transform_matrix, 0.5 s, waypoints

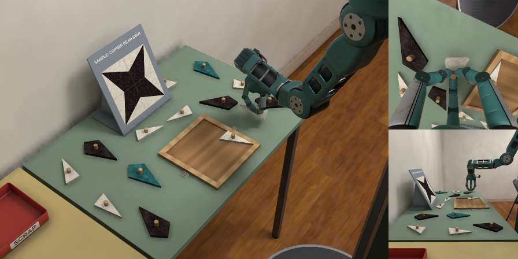R 354 -299 63, 0 0 -100, 50 87 0, 7, tips 0 -12 151, 10 6 151, -10 6 151. Base. Camera 134 1075 1290, 22 -68 -69, -95 -31 0
matrix: -0.866 0.500 -0.002 0.354 0.500 0.866 0.000 -0.299 0.001 -0.001 -1.000 0.063; gripper: 0.007; thumb: 0.000 -0.012 0.151; index: 0.010 0.006 0.151; middle: -0.010 0.006 0.151
base: 0.000 0.000 0.000

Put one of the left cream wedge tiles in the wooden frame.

matrix: -1.000 -0.023 -0.001 0.443 -0.023 1.000 0.005 -0.215 0.001 0.005 -1.000 0.081; gripper: 0.000; thumb: 0.000 0.000 0.144; index: -0.007 -0.004 0.140; middle: 0.007 -0.004 0.140
